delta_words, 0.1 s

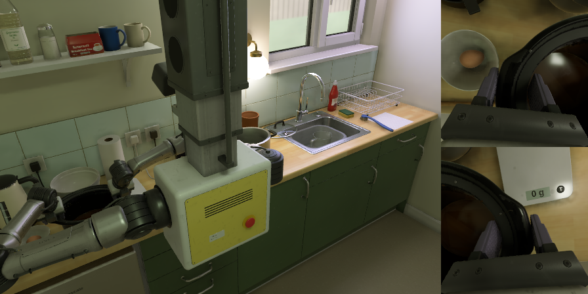R -460 817 1122, -29 86 41, 84 2 54, 50. L -689 817 986, -23 87 45, 87 -2 49, 50. Base. Camera 1116, -2 48 88, 100 4 0

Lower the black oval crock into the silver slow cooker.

R up 29 away 2 tipaway 1 cw 2 tipright 1 close 10 L left 2 up 30 away 1 ccw 2 tipleft 1 close 9 B500500500
